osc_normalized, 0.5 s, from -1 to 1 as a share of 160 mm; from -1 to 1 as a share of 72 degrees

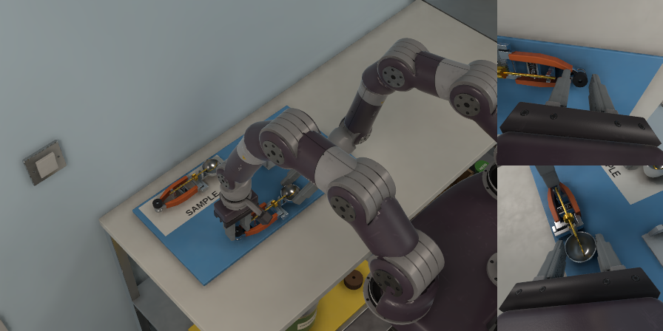R 485 41 41, 21 73 -65, 96 -28 -1, 51. L 492 222 47, 1 1 -100, 9 100 1, 33. Base. Camera -239 803 1446, 48 -41 -78, -68 -73 -3

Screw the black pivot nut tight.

[0.000, 0.000, 0.000, 0.000, 0.000, 0.000, 0.04, 0.000, -0.001, -0.001, -0.007, 0.002, 0.799, 0.29, 0.000, 0.000, 0.000]
